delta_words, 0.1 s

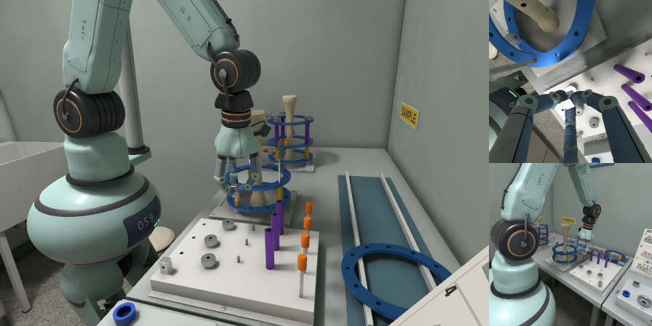R -33 250 554, -7 99 12, 23 13 -96, 12, tips 0 -16 146, 10 5 144, -13 8 145. Base. Camera 349, -2 33 94, 100 6 0

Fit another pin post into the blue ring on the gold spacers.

R right 23 up 10 away 36 tipaway 0 close 12t500510495i494496497m508492494 B500500500
